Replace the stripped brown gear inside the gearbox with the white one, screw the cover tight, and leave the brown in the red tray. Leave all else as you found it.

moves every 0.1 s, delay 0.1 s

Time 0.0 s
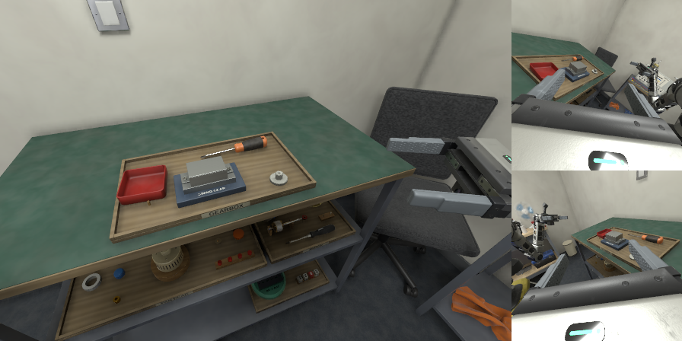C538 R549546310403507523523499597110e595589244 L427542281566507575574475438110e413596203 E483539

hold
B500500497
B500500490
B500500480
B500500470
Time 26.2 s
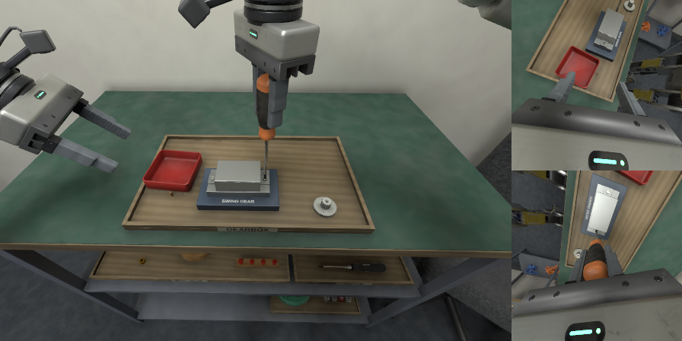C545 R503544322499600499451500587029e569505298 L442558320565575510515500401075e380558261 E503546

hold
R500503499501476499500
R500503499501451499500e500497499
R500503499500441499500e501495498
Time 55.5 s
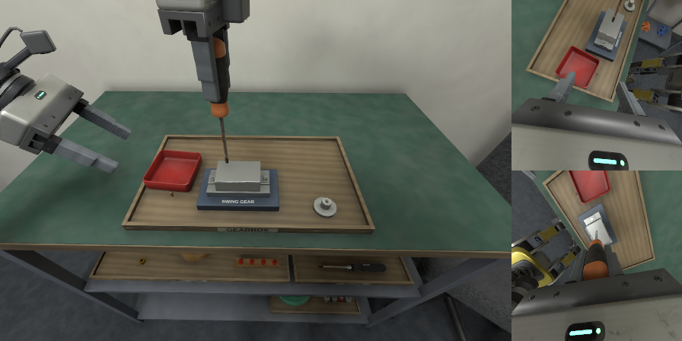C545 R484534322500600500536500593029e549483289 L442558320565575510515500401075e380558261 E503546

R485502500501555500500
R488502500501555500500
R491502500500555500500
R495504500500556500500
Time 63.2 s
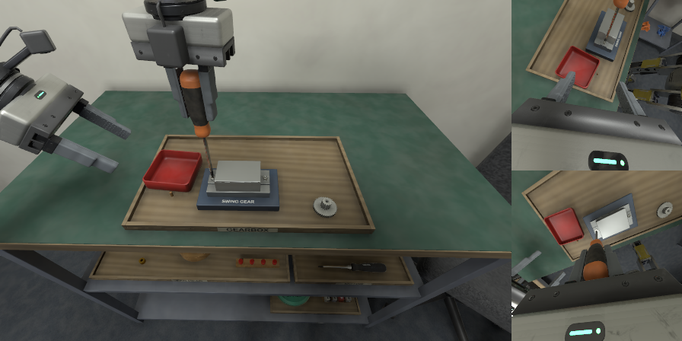C545 R477543322500600500591500458029e538480284 L442558320565575510515500401075e380558261 E503546

R500501500500555500500e495495494
R500504500500535500500
R500507500500510500500
R500506500500478500500
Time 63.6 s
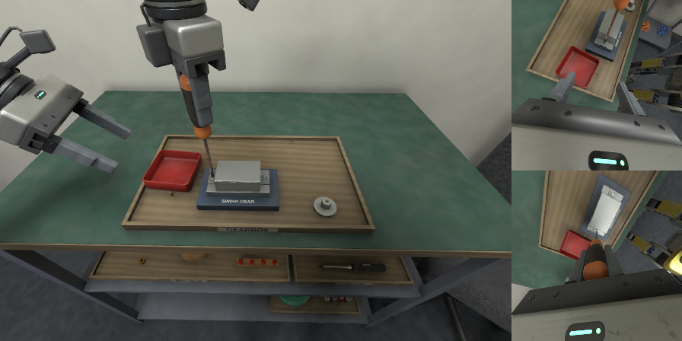C545 R477544322500600500558500418029e537478282 L442558320565575510515500401075e380558261 E503546

R500503500500454500500
R500503500499442500500
R501503500499439500500
R501503500499439500500
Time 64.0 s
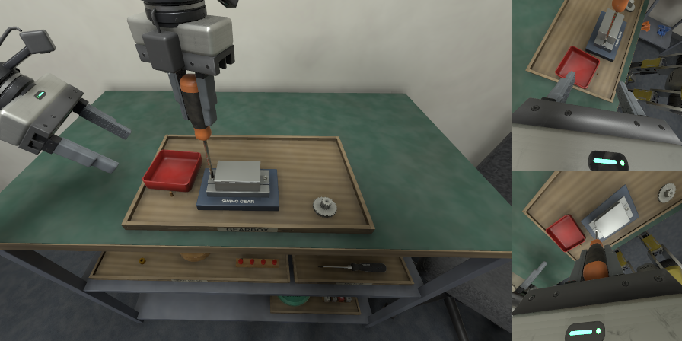C545 R477544322500600500595500470029e539481285 L442558320565575510515500401075e380558261 E503546

R501503500499439500500
R500503500499439500500
R500503500499439500500
R501503500499439500500e504511507
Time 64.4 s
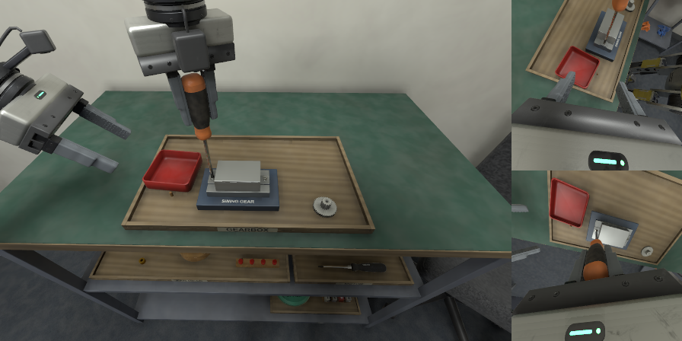C545 R477544322500600500584500554029e542487290 L442558320565575510515500401075e380558261 E503546

R501503501499440500500
R500503500499440500500
R500503500500439500500
R500503500500439500500e502508505
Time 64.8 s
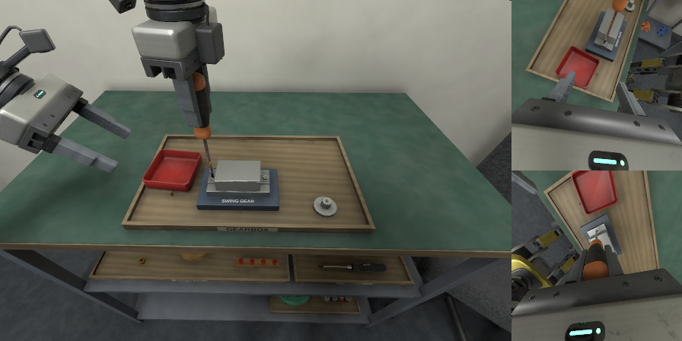C545 R477544322500600500514500599029e543491293 L442558320565575510515500401075e380558261 E503546

R500503501499439500500
R500503501499439500500
R500503500500439500500e501509505
R500503500500439500500
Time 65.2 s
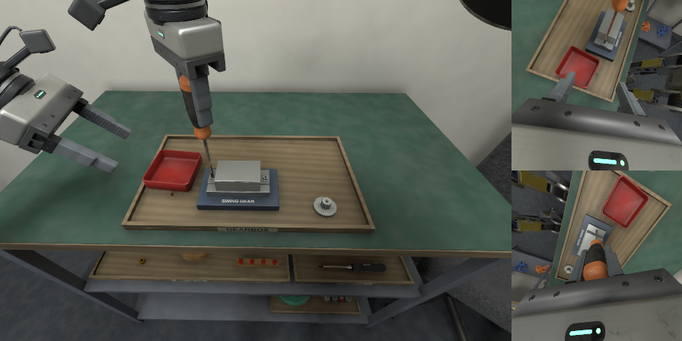C545 R477544322500600500425500566029e544495295 L442558320565575510515500401075e380558261 E503546

R500503500500439500500
R500503500499439500500
R500503500499440500500
R500503500500440500500
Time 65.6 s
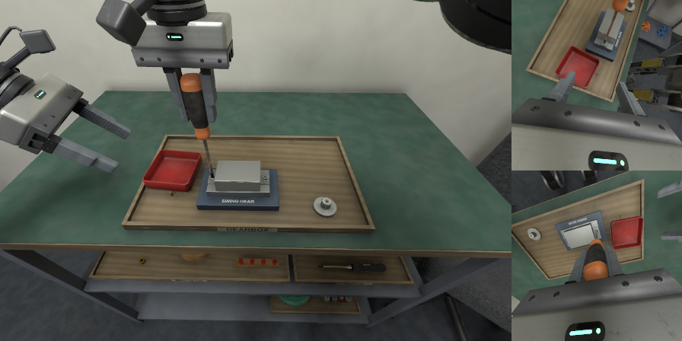C545 R477544322500600500401500485029e544499297 L442558320565575510515500401075e380558261 E503546

R500503500500443500500e500507503
R500503500500463500500
R500503500500485500500
hold
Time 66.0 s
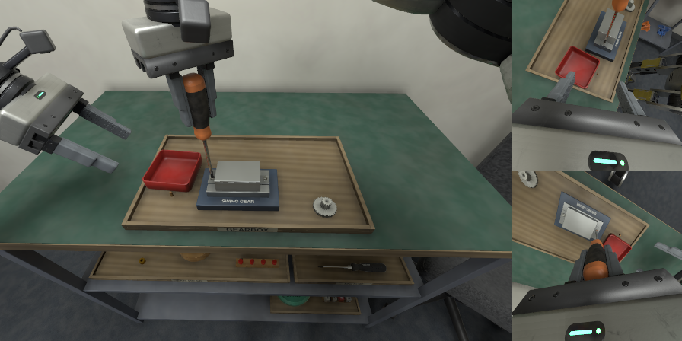C545 R477544322500600500422500437029e544501297 L442558320565575510515500401075e380558261 E503546

hold
R500499500
R500495500499504500500
R500494500500524500500
R500497501500546500500
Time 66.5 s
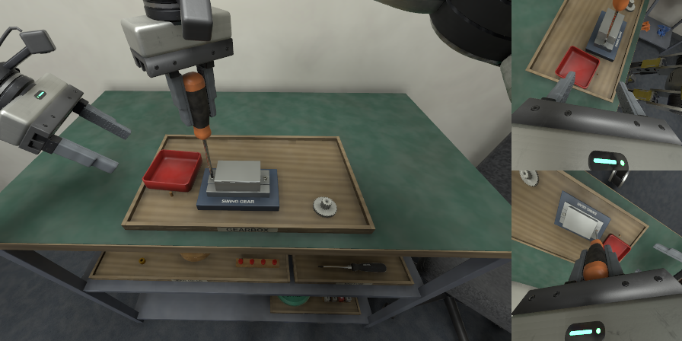C545 R477543322500600500422500438029e544500297 L442558320565575510515500401075e380558261 E503546

R500499501500557500500
R500500501500559500500e499490496
R500500500500559500500
R500500500500559500500
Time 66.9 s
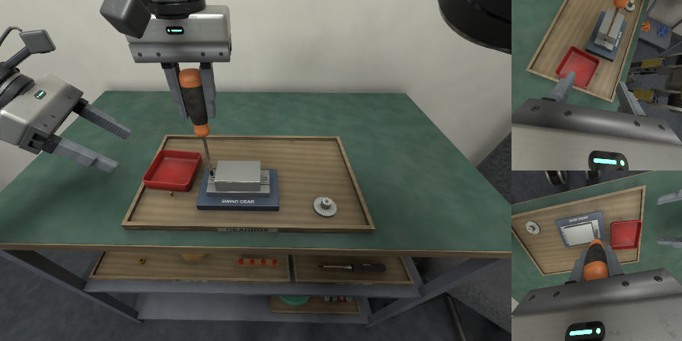C545 R477543322500600500402500519029e543496295 L442558320565575510515500401075e380558261 E503546

R501500500500560500500
R501500500500560500500
R501499500500559500500e498488494
R500499500500559500500
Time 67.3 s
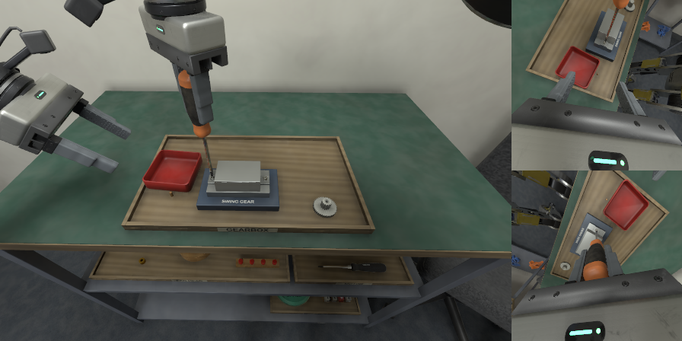C545 R477543322500600500442500582029e543494294 L442558320565575510515500401075e380558261 E503546

R500499500500560500500
R500500500500560500500
R501500500500559500500
R500500499500559500500
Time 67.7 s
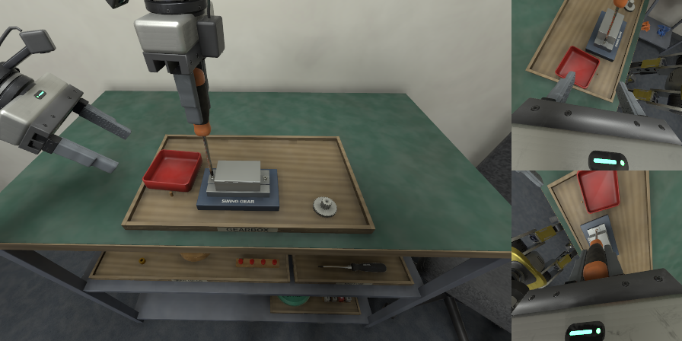C545 R477543322500600500536500593029e542488291 L442558320565575510515500401075e380558261 E503546

R500499499500560500500e495487491
R500500500500560499500
R500500500500559499500
R500500500500559500500
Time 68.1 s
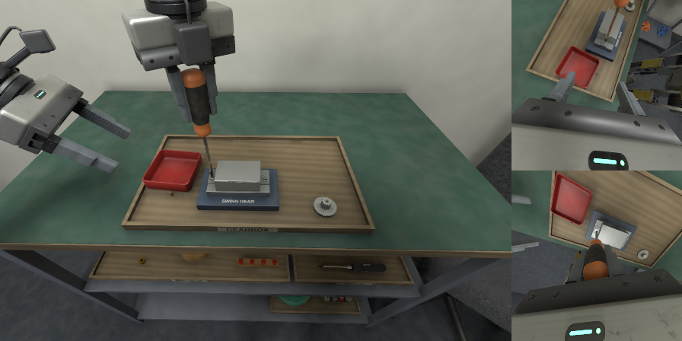C545 R477543322500600500595500533029e540484287 L442558320565575510515500401075e380558261 E503546

R500499499500560500500
R500499499500560500500e492487488
R500500500500559500500
R499500500500555499500e494494493
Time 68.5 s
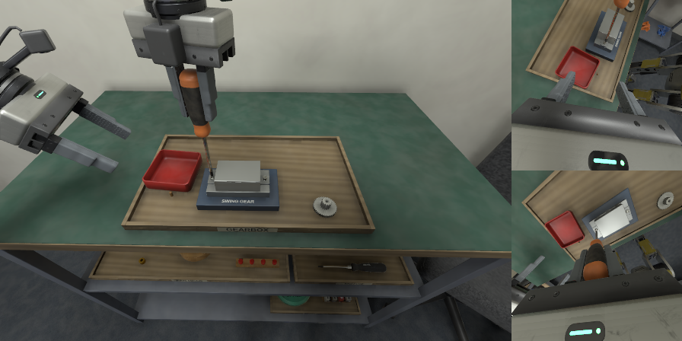C545 R477543322500600500591500458029e538480284 L442558320565575510515500401075e380558261 E503546

R500504500500535500500
R500508500500510500500
R500506500500478500500
R500503500500453500500
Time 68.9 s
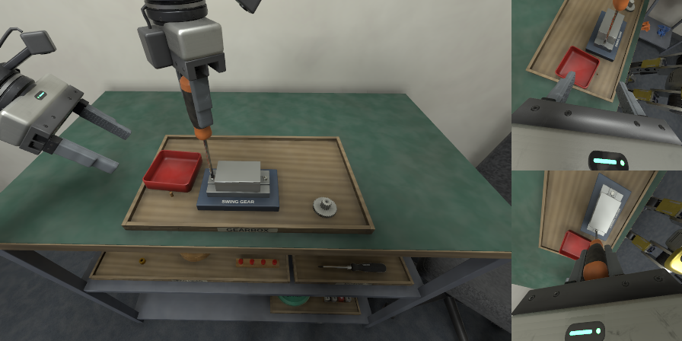C545 R477544322500600500561500421029e537479283 L442558320565575510515500401075e380558261 E503546

R501503500500442500500
R501503500499440500500
R500503500499439500500
R500503500499439500500
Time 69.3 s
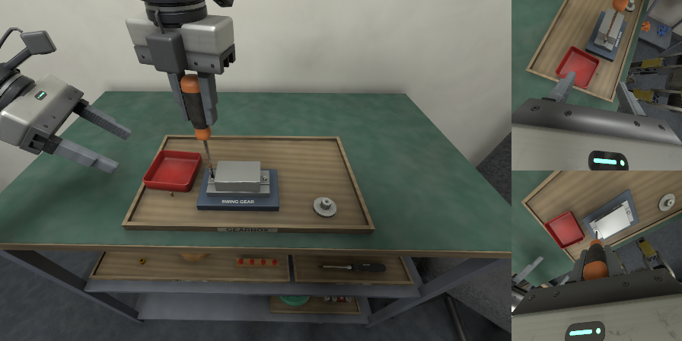C545 R477544322500600500600500491029e541484288 L442558320565575510515500401075e380558261 E503546

R500503500499439500500
R500503500499439500500
R501503500499439500500
R501503500499439500500
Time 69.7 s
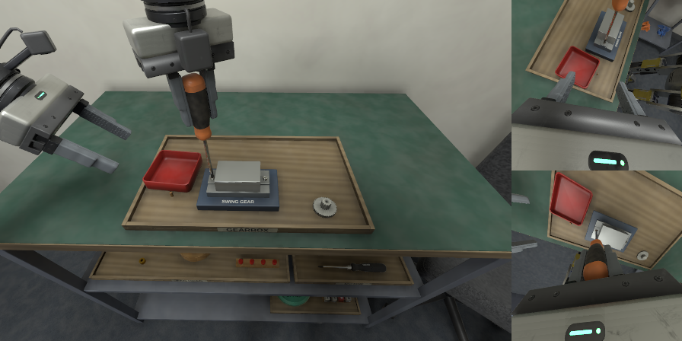C545 R477544322500600500571499570029e543489292 L442558320565575510515500401075e380558261 E503546

R500503500499439500500e503511506
R500503500499439500500
R500503500499439500500e501508504
R500503500499439500500
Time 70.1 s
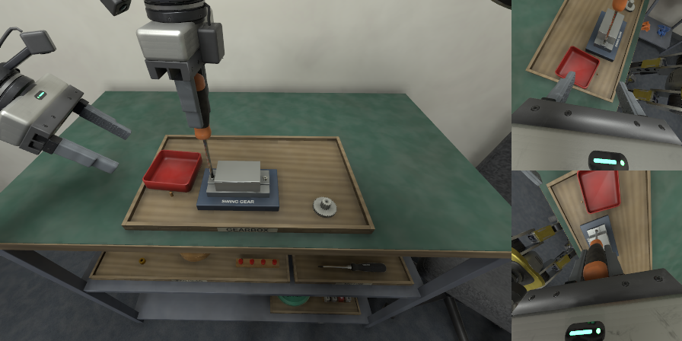C545 R477544322500600500502500600029e543492294 L442558320565575510515500401075e380558261 E503546

R500503500500439500500
R500503500500439500500
R500503500499439500500e500509504
R500503500499440499500
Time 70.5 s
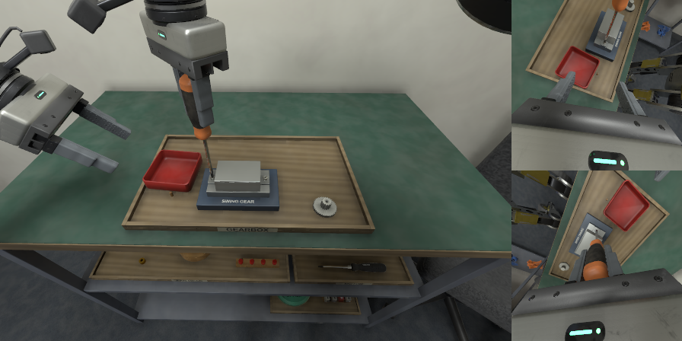C545 R477544322500600500425499566029e544496295 L442558320565575510515500401075e380558261 E503546

R500503500500439499500
R500503500500439500500
R500503500499439500500
R500503500499443500500
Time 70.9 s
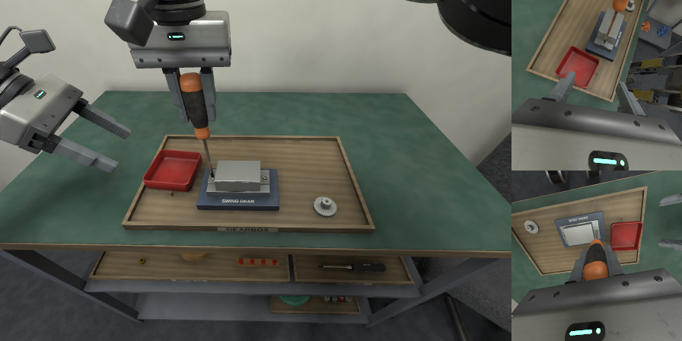C545 R477544322500600500401500485029e544499297 L442558320565575510515500401075e380558261 E503546

R500503500500464500500
R500503500500486500500
hold
hold
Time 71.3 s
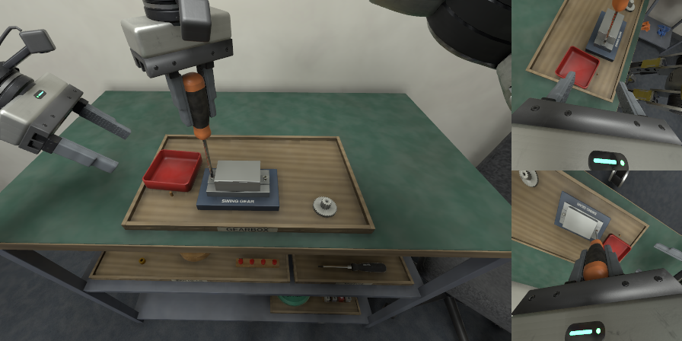C545 R477544322500600500422500437029e544501298 L442558320565575510515500401075e380558261 E503546

R500499500
R500495500500503500500
R500494500500523500500
R500497500500545500500e499490496
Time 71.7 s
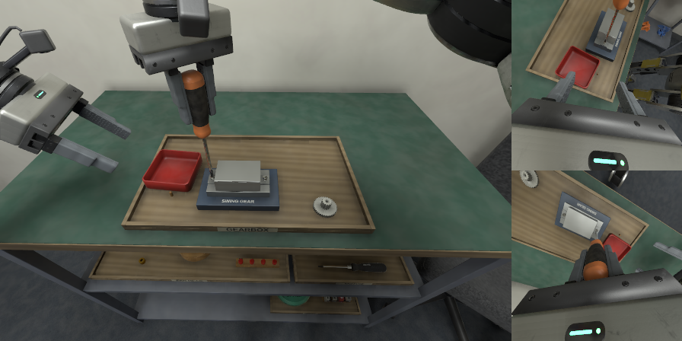C545 R477543322500600500415500448029e543500297 L442558320565575510515500401075e380558261 E503546

R500499501500557500500
R500500501500559500500
R500500500500559500500
R501500500500560500500
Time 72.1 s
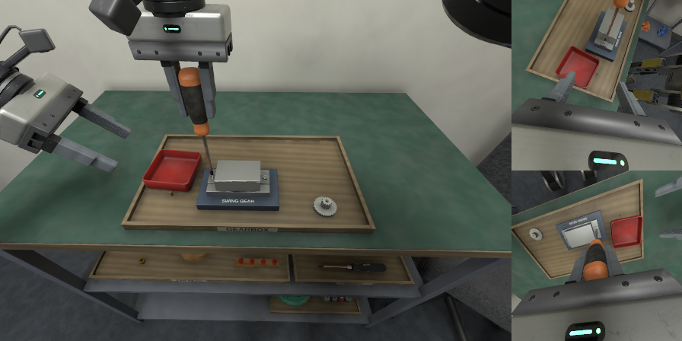C545 R477542322500600500402500519029e543497296 L442558320565575510515500401075e380558261 E503546

R501499500500560500500
R501499500500560500500
R500500500500559500500e499488494
R500500500500559500500
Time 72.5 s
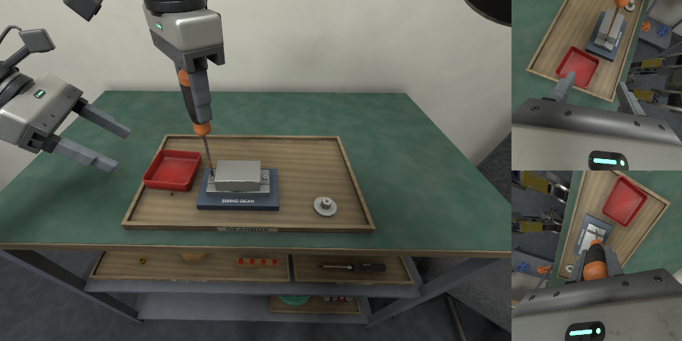C545 R477542322500600500461500592029e543493294 L442558320565575510515500401075e380558261 E503546

R500500500500560500500
R501500500500560500500
R500500500500559500500
R500499499500559499500
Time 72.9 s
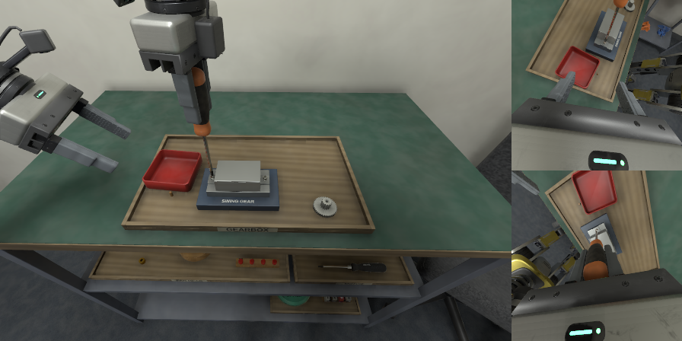C545 R477543322500600500536501593029e543490292 L442558320565575510515500401075e380558261 E503546

R500499499500560499500e495486490
R500500500500560500500
R500500500501559500500
R500500500500559500500
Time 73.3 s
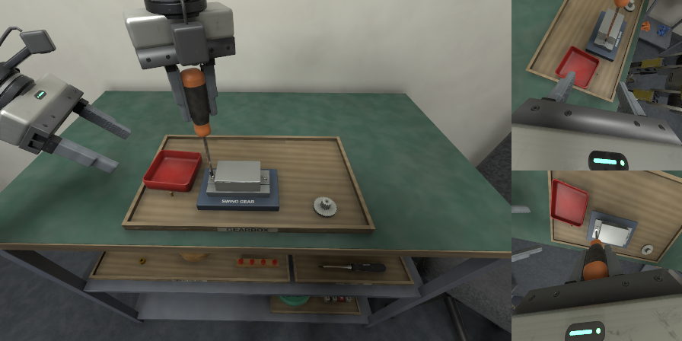C545 R477543322500600500595500533029e541485288 L442558320565575510515500401075e380558261 E503546

R500499499500560500500
R500499500500560500500
R500500500500559499500e490488487
R499500500500555500500
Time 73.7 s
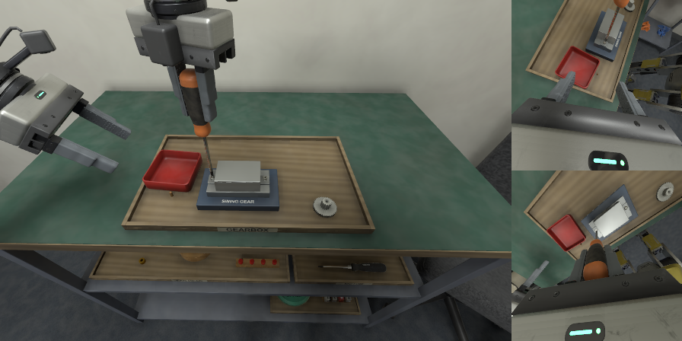C545 R477543322500600500586500448029e539481285 L442558320565575510515500401075e380558261 E503546

R499504500500535500500e498499498
R500508500500509500500e504506506
R501507500500478500500e507509509
R501503500500454500500
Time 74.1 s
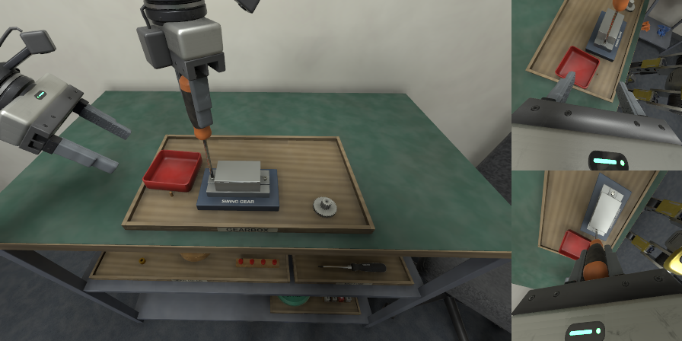C545 R477544322500600500568500426029e538480284 L442558320565575510515500401075e380558261 E503546

R501503500500442500500
R500503501500440500500
R500503500500439500500
R500503501500439500500
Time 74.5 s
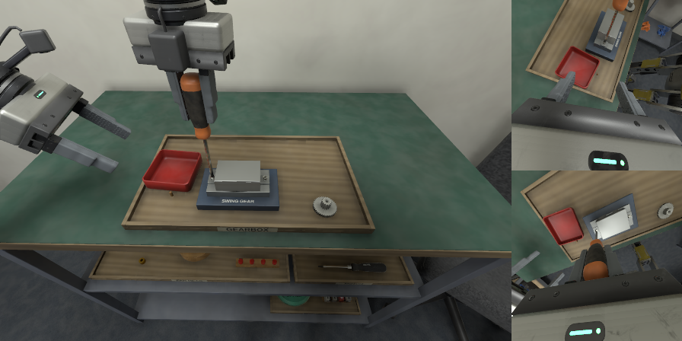C545 R477544322500600500600500491029e540483287 L442558320565575510515500401075e380558261 E503546

R500503501499439500500
R500503501499439500500
R500503500500439500500e504510507
R501503500500439500500
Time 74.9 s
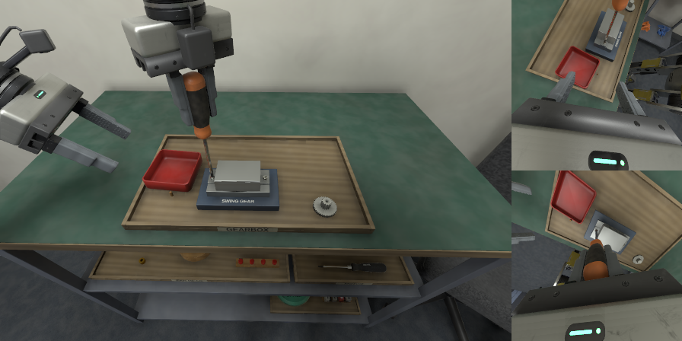C545 R477544322500600500563499578029e542489292 L442558320565575510515500401075e380558261 E503546

R500503501499439500500
R500503501499439500500e502510506
R500503500499439500500
R500503500500439500500e501507504
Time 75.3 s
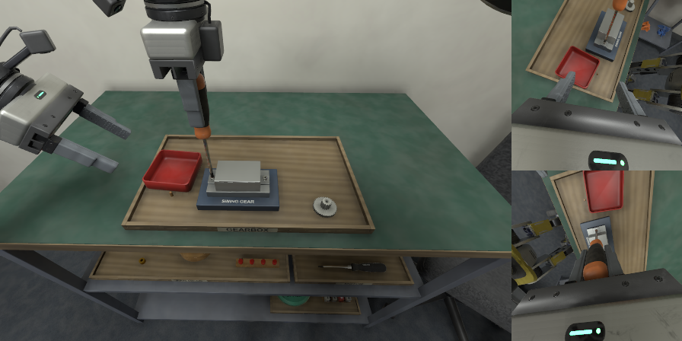C545 R477544322500600500481500598029e543493294 L442558320565575510515500401075e380558261 E503546

R500503500499439500500
R500503500499439500500
R500503500499439500500
R500503500500439500500
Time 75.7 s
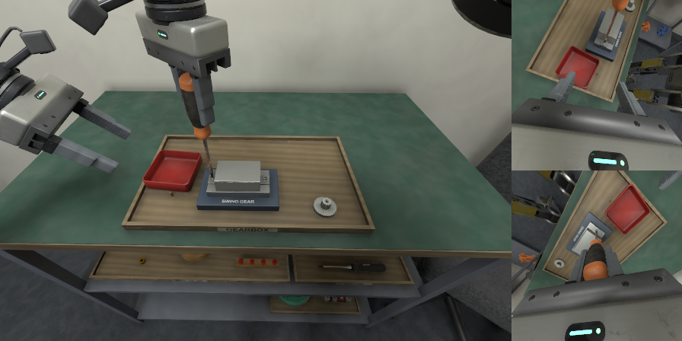C545 R477544322500600500418500558029e544496295 L442558320565575510515500401075e380558261 E503546

R500503500500439500500
R500503500499439500500
R500503500499440500500e499505502
R500503499500443500500
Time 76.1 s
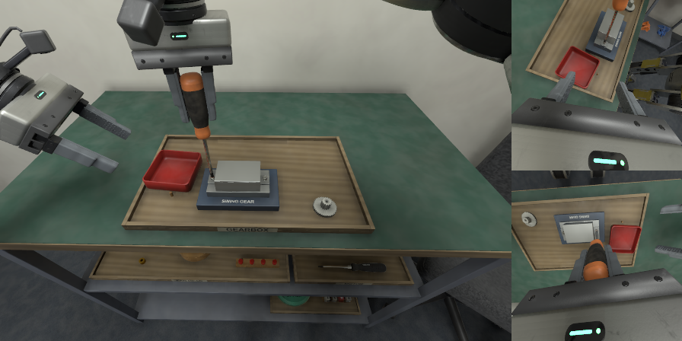C545 R477544322500600500403500474029e544500297 L442558320565575510515500401075e380558261 E503546

R500503499500463500500
hold
hold
hold
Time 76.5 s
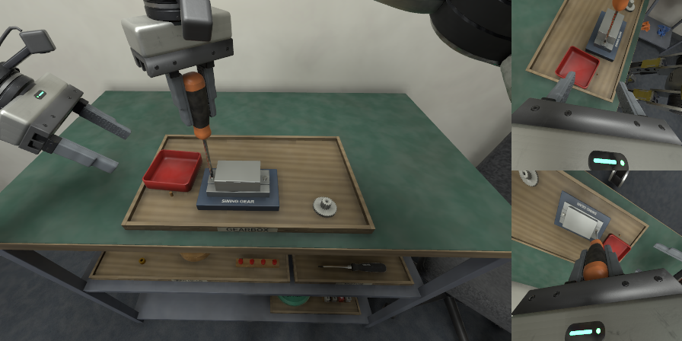C545 R477544322500600500422500437029e544501297 L442558320565575510515500401075e380558261 E503546

R500499500
R500495500500503499500
R500494500500523499500
R500497500500545500500
R500500500500557500500
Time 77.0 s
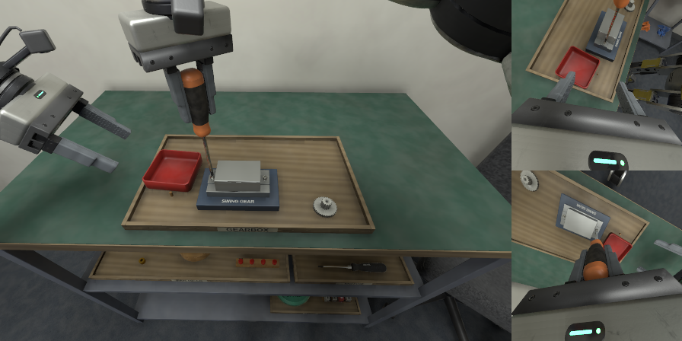C545 R477542322501600500415501448029e543499297 L442558320565575510515500401075e380558261 E503546

R500500501500559500500
R500499500500559500500
R500499500500559500500
R501500500500560500500
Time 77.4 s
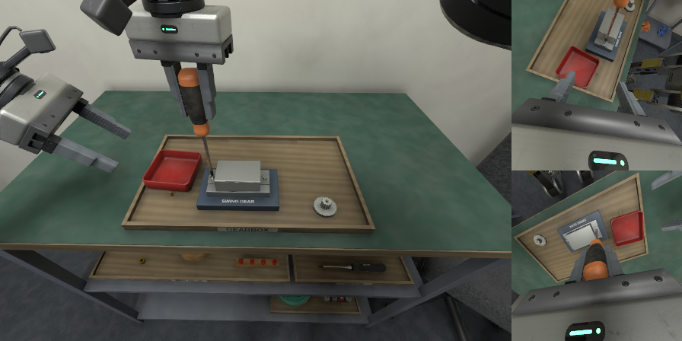C545 R477542322500600499408501539029e543496295 L442558320565575510515500401075e380558261 E503546

R501500501501560500500e500488495
R501500500501560500500
R500499500500559500500
R500500500500559500500
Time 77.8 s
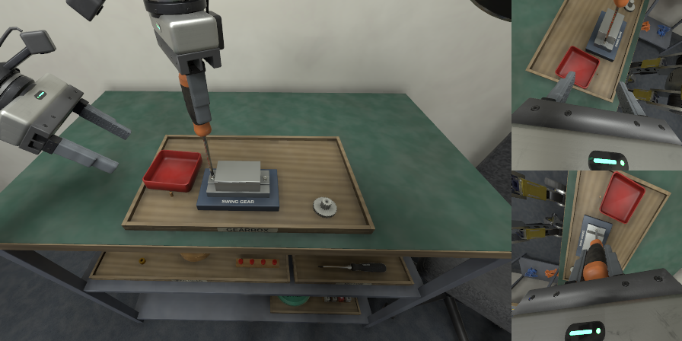C545 R477543322500600500471500596029e543492293 L442558320565575510515500401075e380558261 E503546

R500500500500560500500
R500500499500560500500e498488492
R500499499500559500500
R500499500501559500500
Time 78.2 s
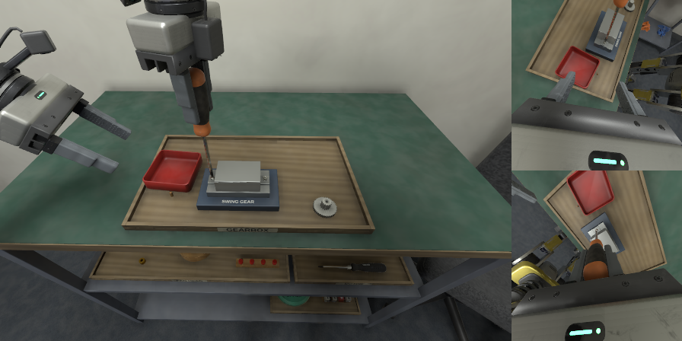C545 R477543322500600499546500589029e542489291 L442558320565575510515500401075e380558261 E503546

R501500500500560500500
R501500500500560500500
R500500500500559499500
R499500499500559499500e491488489
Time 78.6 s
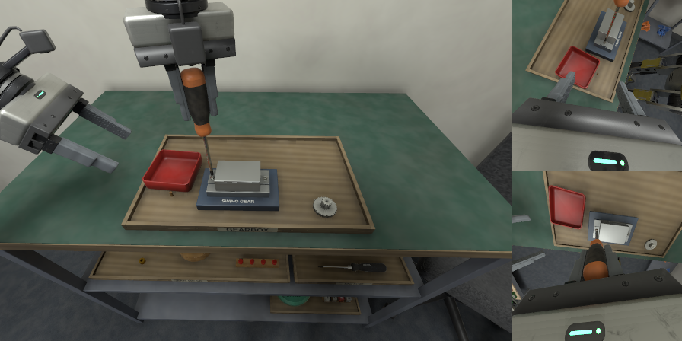C545 R477542322500600500598500522029e541484288 L442558320565575510515500401075e380558261 E503546

R499499499500560500500
R500499500500560500500
R500500500500555500500
R500504500500535500500
